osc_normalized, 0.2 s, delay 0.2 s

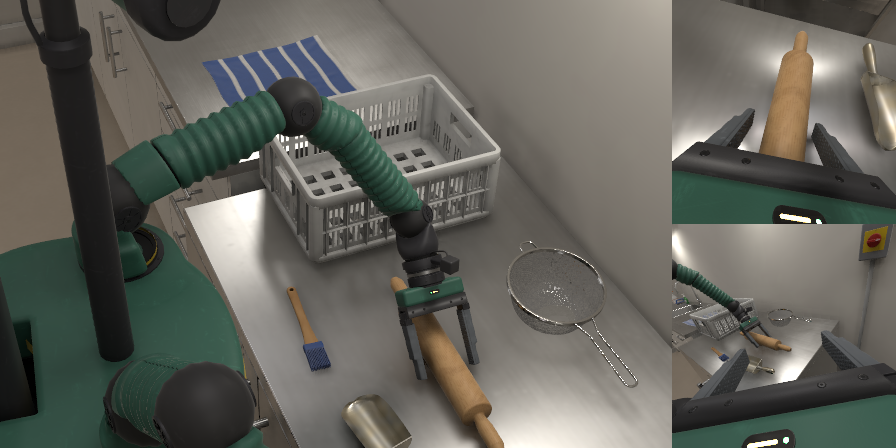R 357 -383 289, 67 71 -23, 73 -68 5, 110. L 575 61 24, 7 -68 -73, -99 -10 0, 88. Camera 40 -1060 1400, 21 73 -65, 96 -27 2

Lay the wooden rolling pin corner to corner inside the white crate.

[0.000, 0.000, 0.000, 0.000, 0.000, 0.000, -1.00, -0.002, 0.002, 0.002, 0.000, 0.000, 0.000, 0.13]
